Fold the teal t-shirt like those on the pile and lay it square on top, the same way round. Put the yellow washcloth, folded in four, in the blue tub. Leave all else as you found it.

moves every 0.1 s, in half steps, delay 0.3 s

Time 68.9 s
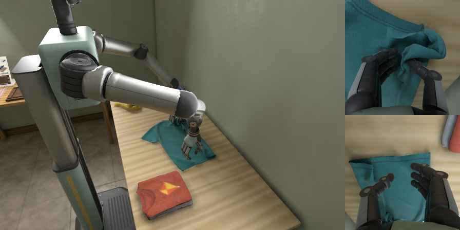C535 R526706449500600500411500454036t500472645i523526646m500526647r477526647e507589393 L508716537511599504588488545023t500521645i523481646m500480646r477480646e448594556

L493500498498500507500t500502500i500498500m500499500r500498500
L494500497497500506500t500505500i500495500m500496500r500495500
L496498498498500504500t500507500i500493500m500493500r500493500
L496498498498500504500t500508500i500492500m500492500r500493500
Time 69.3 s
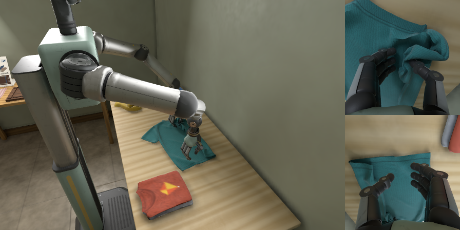C535 R526706449500600500411500454036t500472645i523526646m500526647r477526647e507589393 L507717537506600503589494546031t500525645i523477646m500476647r477476646e450595554

hold
Lr500497500
Li500499500
L494498500
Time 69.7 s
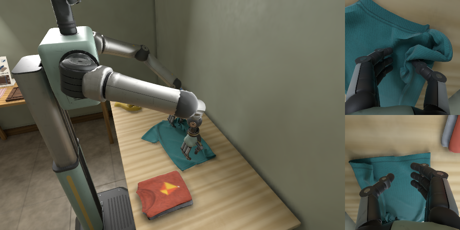C535 R526706449500600500411500454036t500472645i523526646m500526647r477526647e507589393 L507717536503600501589497546045t500532645i523469646m500469647r477470646e450595552

L486498497
L476498495
L462496489500500503500
L453494484498500504500
L448494482
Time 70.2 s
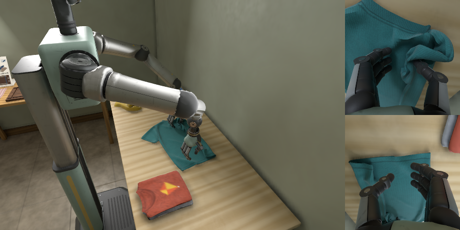C535 R526706449500600500411500454036t500472645i523526646m500526647r477526647e507589393 L505717536503600501589497546047t500533645i523468646m500468647r477468646e449595554

L448494482499500501500
L447494481
L447492481499500501500
L450488481
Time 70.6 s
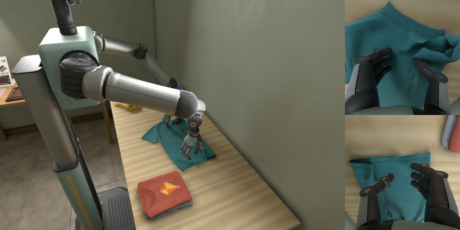C535 R526706449500600500411500454036t500472645i523526646m500526647r477526647e507589393 L495716533501600501589498546047t500533645i523468646m500468647r477468646e445594560

L455484484t500501500i500499500m500499500r500499500e490488515
L460476486
L464466487t500502500i500498500m500498500r500498500
L465458489m500499500
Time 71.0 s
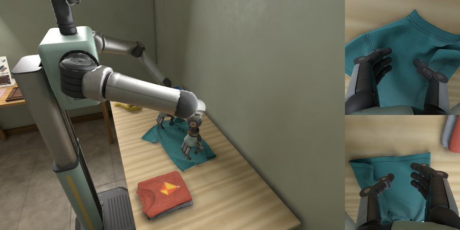C535 R526706449500600500411500454036t500472645i523526646m500526647r477526647e507589393 L485714529501600500589499546047t500533645i523468646m500468647r477468646e441592565

L468452489t500502500m500498500
L468450489i500499500m500499500
L468452492i500499500m500499500r500499500
L468456494t500501500m500499500
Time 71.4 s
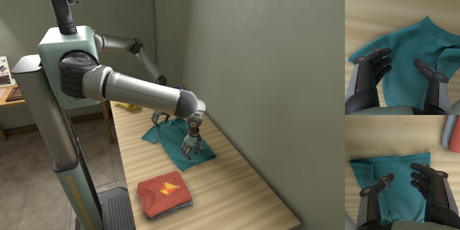C535 R526706449500600500411500454036t500472645i523526646m500526647r477526647e507589393 L477707527501600500589499546050t500535645i523467646m500467647r477467646e438587570

L468458497t500502500i500499500r500498500
L465460500i500499500m500499500
L463460504m500499500
L466464507i500499500
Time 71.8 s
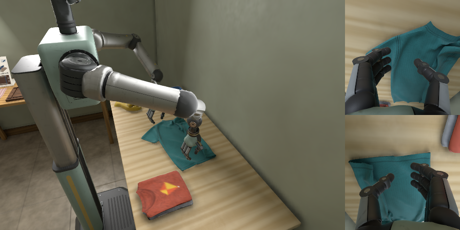C535 R526706449500600500411500454036t500472645i523526646m500526647r477526647e507589393 L471697525501600500589499546052t500536645i523466646m500466647r477466646e434582575

L469468507
L474474507e487478512
L481482506e491484508
L491490502
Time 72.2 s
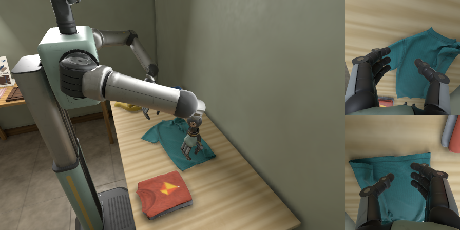C535 R526706449500600500411500454036t500472645i523526646m500526647r477526647e507589393 L463689526501600500589499546054t500537645i523465646m500465646r477465646e428578580

hold
hold
hold
hold
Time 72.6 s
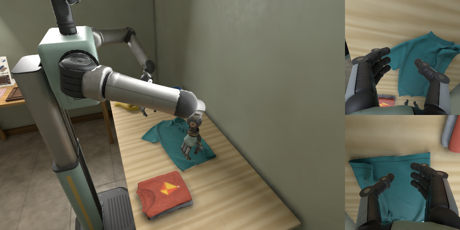C535 R526706449500600500411500454036t500472645i523526646m500526647r477526647e507589393 L460686528501600500589499546054t500537645i523465646m500465646r477465646e427576581

hold
L497500497
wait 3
L504498502499492501500
L508498506497484500500
L515498510497476500500
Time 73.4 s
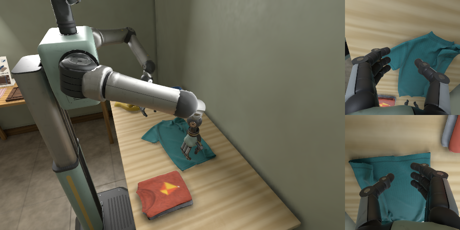C535 R526706449500600500411500454036t500472645i523526646m500526647r477526647e507589393 L460686527501600500589499546054t500537645i523465646m500465646r477465646e427576581

L522500512496468501500
L528500515496464501500
L528502515496464501500
L531502515496466501500
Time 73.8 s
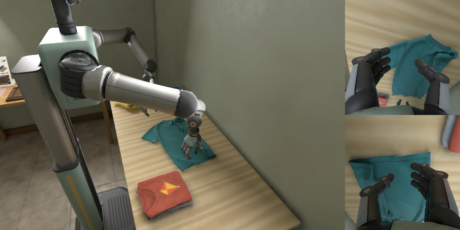C535 R526706449500600500411500454036t500472645i523526646m500526647r477526647e507589393 L464686530500600498580501561054t500537645i523465646m500465646r477465646e426576581

L531502515496466501500
L531502515494464500500
L532504517494464500500
L533506518496464501500e510504493
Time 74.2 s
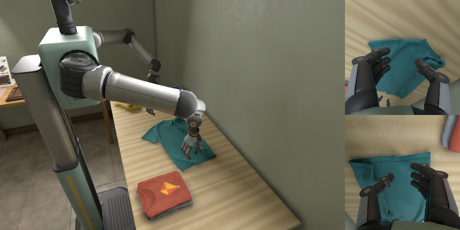C535 R526706449500600500411500454036t500472645i523526646m500526647r477526647e507589393 L471687533499600495561505579054t500537645i523465646m500465646r477465646e426578581

L538506517497464500500
L538506517497464500500t500499500r500501500
L538506517496466501500
L538508517496466501500
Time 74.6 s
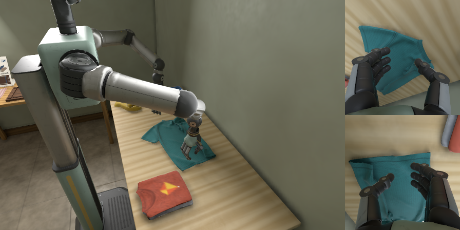C535 R526706449500600500411500454036t500472645i523526646m500526647r477526647e507589393 L479688537501600491537508593054t500537645i523465646m500465646r477465646e426579581

L539508518494464500500
L539508518494464500500
L540508520497466500500
L542512519496466501500i500501500m500501500
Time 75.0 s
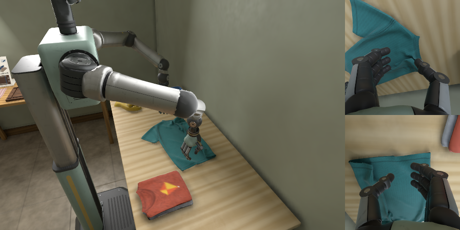C535 R526706449500600500411500454036t500472645i523526646m500526647r477526647e507589393 L487690541502599488511511599053t500536645i523465646m500465646r477465646e428582579

L543516517493464501500t500499500r500501500
L546522517493464501500t500497500
L550528516494466503500t500499500m500501500
L546532515494470503500t500497500i500501500m500502500r500501500
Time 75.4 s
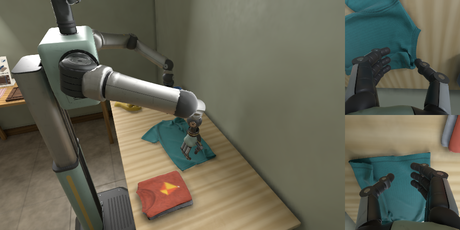C535 R526706449500600500411500454036t500472645i523526646m500526647r477526647e507589393 L497693545505599485485516598053t500536645i523465646m500465647r477466646e432585576

L543528512494472503500t500500501m500501500
L535522511496478501500t500500501
L525516507497484500500t500501500
hold
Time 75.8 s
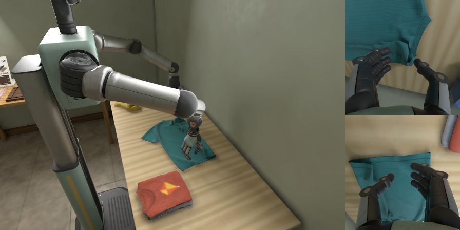C535 R526706449500600500411500454036t500472645i523526646m500526647r477526647e507589393 L508700548506598481462519590050t500534645i523466646m500467647r477466646e439592568

L500500500
hold
L497498500
L499500499
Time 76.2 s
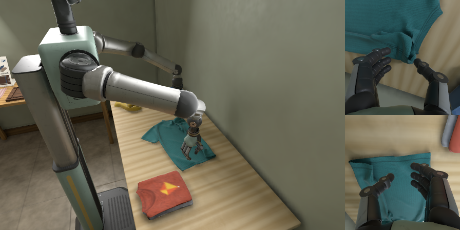C535 R526706449500600500411500454036t500472645i523526646m500526647r477526647e507589393 L511702549507598480455521587050t500535645i523466646m500467647r477467646e441594564

L497508497
L494520497
L493532498
L493542498
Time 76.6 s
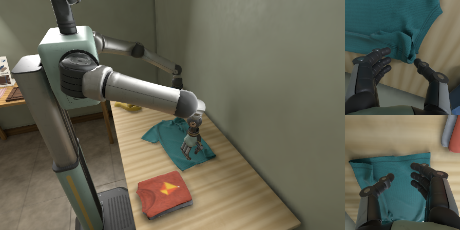C535 R526706449500600500411500454036t500472645i523526646m500526647r477526647e507589393 L511703549507598480455521587051t500535645i523466646m500467647r477467646e441594564

L494542497
L493538495
L496528498
L494520497
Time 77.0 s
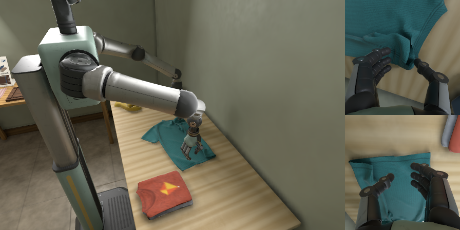C535 R526706449500600500411500454036t500472645i523526646m500526647r477526647e507589393 L510712549507598480455521587051t500535645i523466646m500467647r477467646e443599560

L496510498
hold
hold
hold
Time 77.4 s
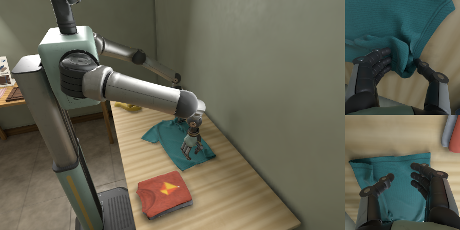C535 R526706449500600500411500454036t500472645i523526646m500526647r477526647e507589393 L510717549507598480455521587051t500535645i523466646m500467647r477467646e444602557

hold
hold
L496496498
hold
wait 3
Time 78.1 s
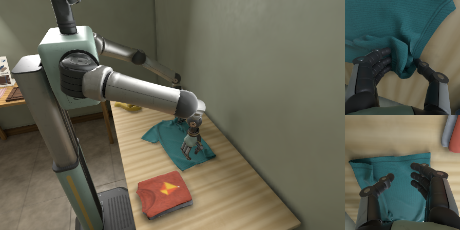C535 R526706449500600500411500454036t500472645i523526646m500526647r477526647e507589393 L510717549507598480455521587051t500535645i523466646m500467647r477467646e443602557

L497498497
L497500497
hold
L496500498
L497500497
L497502497
hold
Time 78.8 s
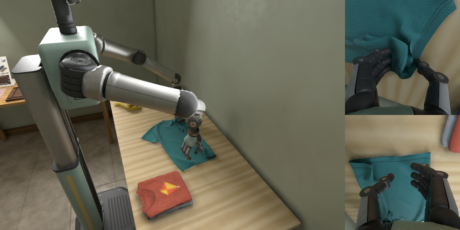C535 R526706449500600500411500454036t500472645i523526646m500526647r477526647e507589393 L510717549507598480455521587051t500535645i523466646m500467647r477467646e444603556

hold
hold
L494500500
L493500504
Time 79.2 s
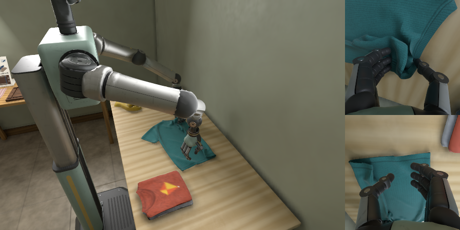C535 R526706449500600500411500454036t500472645i523526646m500526647r477526647e507589393 L510718549507598481455520587050t500535645i523466646m500467647r477467646e444603556

L491500508
L490500512
L488502511
L490502510
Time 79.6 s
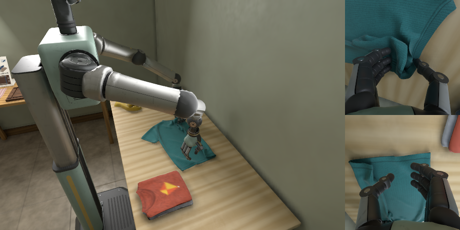C535 R526706449500600500411500454036t500472645i523526646m500526647r477526647e507589393 L510718550507598481455520587049t500534645i523466646m500467647r477467646e443603556

L490502510
L490502512t500503501
L488502514
L488502514t500504501
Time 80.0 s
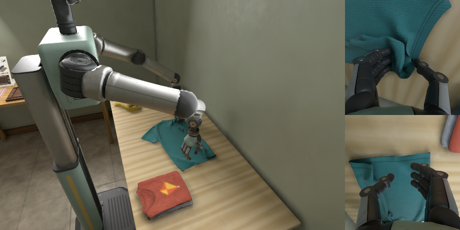C535 R526706449500600500411500454036t500472645i523526646m500526647r477526647e507589393 L509718552507598481455521587048t500533644i523466646m500467647r477467646e443603557

L488504511
L488504511t500505501
L487502512t500506501
L488504514
